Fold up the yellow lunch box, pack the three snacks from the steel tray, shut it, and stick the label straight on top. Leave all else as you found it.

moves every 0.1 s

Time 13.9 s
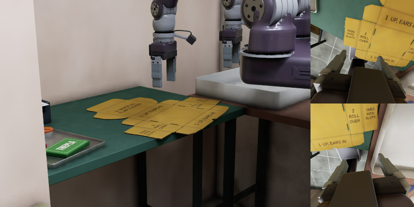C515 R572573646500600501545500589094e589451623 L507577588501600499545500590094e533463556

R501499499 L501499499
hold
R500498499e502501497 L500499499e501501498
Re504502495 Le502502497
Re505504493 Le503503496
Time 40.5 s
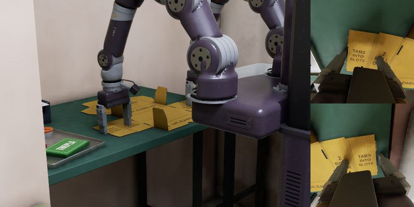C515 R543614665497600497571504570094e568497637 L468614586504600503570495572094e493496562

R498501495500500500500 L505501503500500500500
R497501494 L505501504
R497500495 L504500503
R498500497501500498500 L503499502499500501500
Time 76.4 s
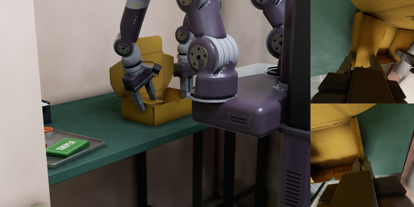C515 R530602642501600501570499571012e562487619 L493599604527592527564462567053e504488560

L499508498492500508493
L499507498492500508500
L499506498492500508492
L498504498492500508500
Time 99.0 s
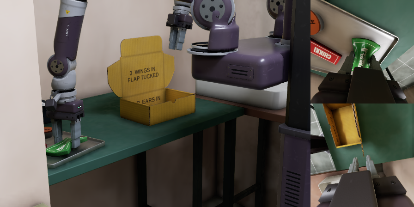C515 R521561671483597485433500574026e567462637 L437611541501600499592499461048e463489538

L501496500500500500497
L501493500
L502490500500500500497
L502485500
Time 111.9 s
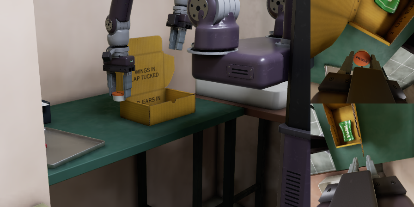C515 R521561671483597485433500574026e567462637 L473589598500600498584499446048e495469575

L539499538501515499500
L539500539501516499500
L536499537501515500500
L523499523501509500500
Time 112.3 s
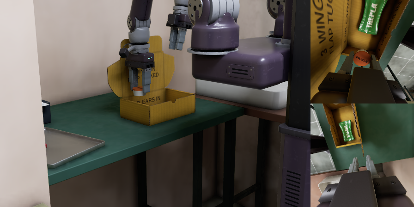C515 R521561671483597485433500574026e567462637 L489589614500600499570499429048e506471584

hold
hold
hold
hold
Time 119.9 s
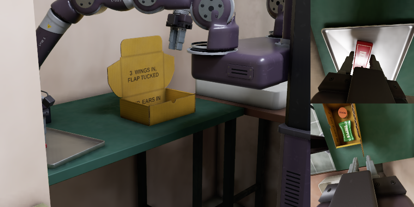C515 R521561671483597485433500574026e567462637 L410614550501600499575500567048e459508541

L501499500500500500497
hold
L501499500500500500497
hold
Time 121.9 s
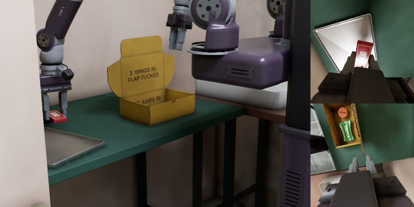C515 R521561671483597485433500574026e567462637 L427596562500600499587501549041e469483549

L546493531501516499500
L547493531501516499500
L546493531500516499500
Re499502501 L545493532500516499500e520486526
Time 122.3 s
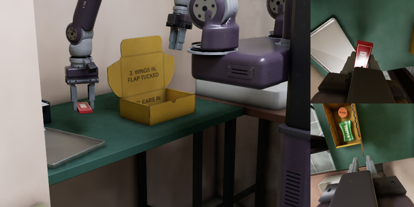C515 R521561671483597485433500574026e567462637 L446593576500600499596501527041e479475559

L545494533500517499500
L544496534500518499500
L543497535501519499500
L542498536501520499500
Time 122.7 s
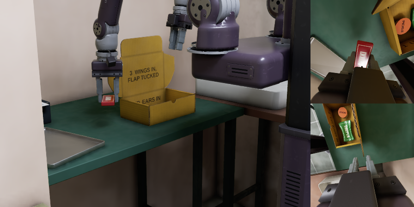C515 R521561671483597485433500574026e567463637 L464591590500600499600500501041e489471570

L542498537500521499500
L541499538500522499500
L540499539501522499500
L540499539501522499500
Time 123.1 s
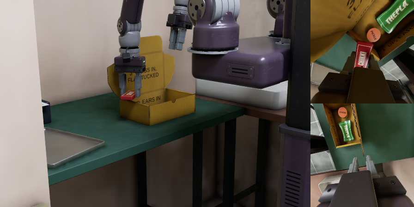C515 R521561671483597485433500574026e567462637 L481591606500600499596500470041e500471580

L540499539501522499500
L540500539501522499500
L540500538500521499500
L540499539500522499500
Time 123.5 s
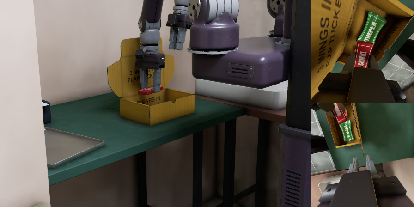C515 R522561671483597485433500574026e567462637 L498591623500600498581499442041e513474589

L537499536501520499500
L524499522501513499500
hold
L501499500
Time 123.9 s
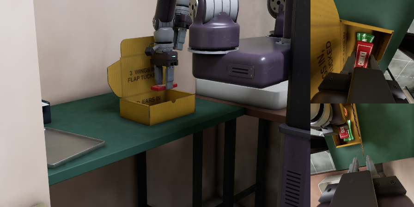C515 R522561672482597485433500574026e567462637 L508591633501600498568499427041e519477593

L500500499501500500500
hold
hold
hold
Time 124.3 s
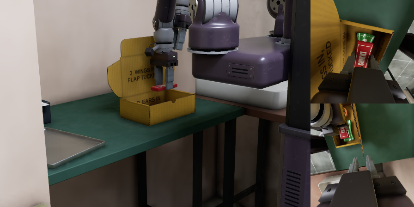C515 R522561672482597485433500574026e567462637 L508591633501600499568499427041e519477593

hold
L499499498
hold
L499499498
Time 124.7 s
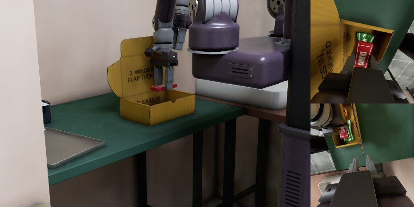C515 R522561671482597485433500574026e567462637 L508591633501600499568499427041e519477593

hold
hold
hold
L501519498
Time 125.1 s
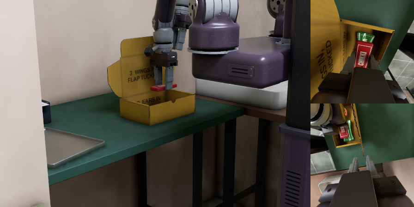C515 R522561671482597485433500574026e567462637 L508592633500600499568499427041e519477593

L502538497
L502542497
L501534498
L501522498
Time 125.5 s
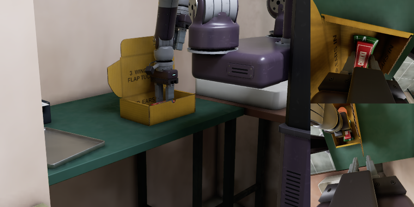C515 R521561672482597485433500574026e567462637 L508609632501600499568499427041e518490598

L501511498
hold
L500501498500500500514
hold
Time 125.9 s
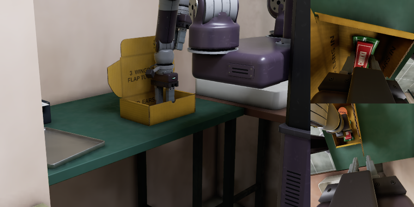C515 R522561671482597485433500574026e567462637 L508610632500600499568499427055e518492598

hold
hold
hold
hold
L500495499
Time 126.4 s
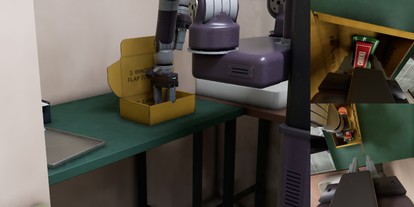C515 R522561671482597485433500574026e567462637 L508610632500600499568499427055e518492598

L500487499
L500471499
L500456500501500500495
L501448500502500500500
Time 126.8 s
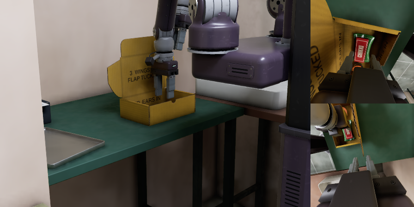C515 R522561672482597485433500574026e567462637 L508599632500600500568499427050e519483595

L502448501503500499488
L503448502505501498500
L504448504507501498487
L505448504509501497500
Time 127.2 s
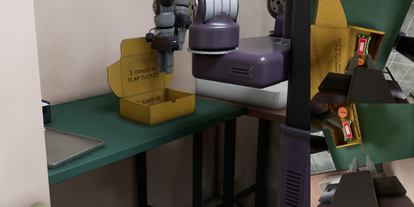C515 R522561672483597485433500574026e567463637 L510575634503600509568505427025e521466585

L505448504509501497488
L505447504509501497500
L505448505509501497487
L502450511510501497500
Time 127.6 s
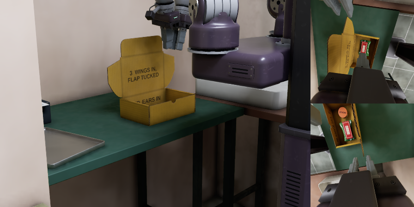C515 R522561671482597485433500574026e567463637 L512553636507597523567513427000e523453573

L497456518510501497500
L488472530509502498500
L480488540509501498500
L477498545509501498500
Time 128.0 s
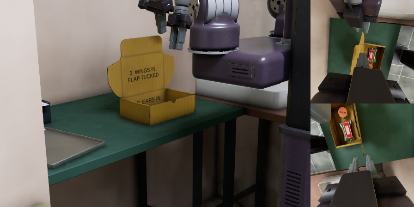C515 R522561671482597485433500574026e567463637 L506543651511593536567520428000e521452572

L477501542508501498500
L486501526
L495500508
hold
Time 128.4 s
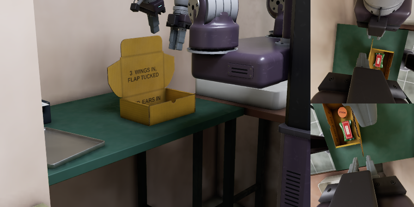C515 R521561672482597485433500574026e567462637 L501543660513591540566523429000e517459579

hold
L500500499501500500500
L500500500
hold
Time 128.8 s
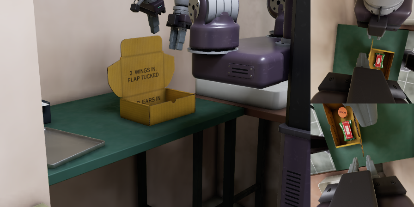C515 R521561672483597485433500574026e567463637 L501543660513590541566523429000e517459579

hold
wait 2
R500499498
hold
R500499498
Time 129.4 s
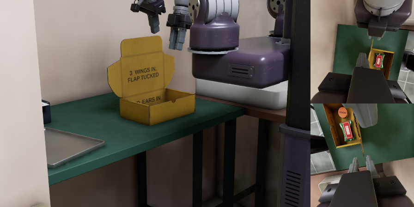C515 R521561671482597485433500574026e567462637 L501543660513590541566523429000e517459579

hold
hold
R498515498 L502500497500499500500
R495529498 L503503496
R495527498 L502507497
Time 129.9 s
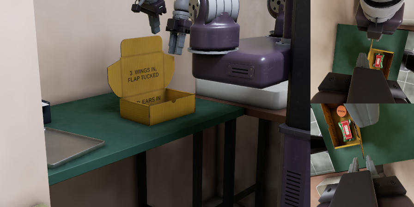C515 R521568671483597484433500574026e564466639 L502544660512590541567523429000e517459578

R497517497500500500495 L501511498
R499508497 L502512496
R500501498500500501495 L503510495
R500499498500500501495 L504505495
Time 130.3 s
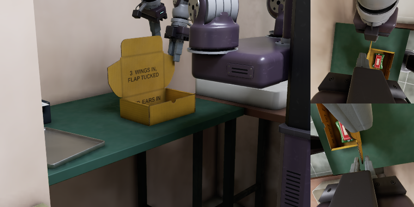C515 R519573670482597484433500574019e563469640 L502549659512590541567523429000e517460579

R501499499500500500495 L505501494
R500499499500500500495 L509500490499500499500
R500499499501500500496 L514501484498500498500
R500499499501500500497 L517506481497500497500
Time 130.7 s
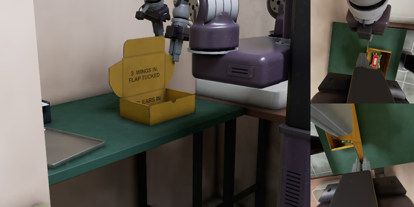C515 R520573670482597484433500574010e563469640 L506550655513591540567521429000e518458577

L516511482497500497500
R500499500500500500497 L515519484496500497500
L513528486496500496500
L511531487497500497500
